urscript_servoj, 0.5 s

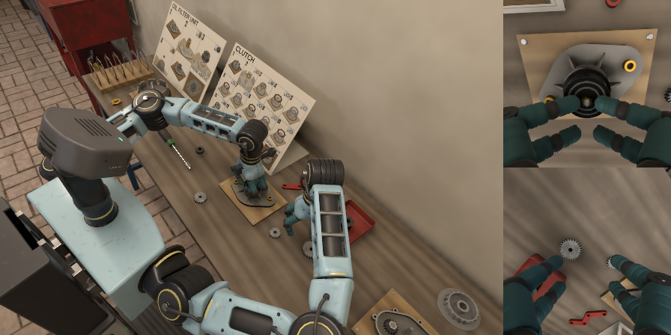R joints 144 70 -121 112 -67 103 97, 396 -318 140, 0 0 -100, -55 84 0, 55, tips 18 -36 131, 19 35 131, -19 35 131, -19 -35 131. L joints 104 -1 -91 74 -76 93 -29, 441 -85 63, 0 0 -100, -24 -97 0, 13, tips 19 15 109, 19 -15 109, -19 -14 109, -19 14 109. Torso joints 569. Base. Camera -21 -451 850, 51 40 -76, 66 -75 5
servoj([2.5148, 1.2194, -2.1077, 1.9585, -1.1643, 1.7933, 1.6909]) # right
rq_move(130) # right
set_thumb([0.018, -0.036, 0.131]) # right
set_index([0.019, 0.035, 0.131]) # right
set_middle([-0.019, 0.035, 0.131]) # right
set_ring([-0.019, -0.035, 0.131]) # right
servoj([1.8152, -0.0208, -1.5856, 1.2913, -1.3337, 1.6195, -0.5012]) # left
rq_move(225) # left
set_thumb([0.019, 0.015, 0.109]) # left
set_index([0.019, -0.015, 0.109]) # left
set_middle([-0.019, -0.014, 0.109]) # left
set_ring([-0.019, 0.014, 0.109]) # left
set_torso([0.569])
set_base([0.000, 0.000, 0.0000])

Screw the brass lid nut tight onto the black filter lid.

set_middle([-0.019, 0.036, 0.131]) # right
set_ring([-0.019, -0.036, 0.131]) # right
servoj([1.8753, -0.1041, -1.6676, 1.1784, -1.2446, 1.5674, 0.5670]) # left
set_index([0.019, -0.014, 0.109]) # left
set_middle([-0.019, -0.014, 0.108]) # left
set_base([0.000, 0.000, 0.0001])
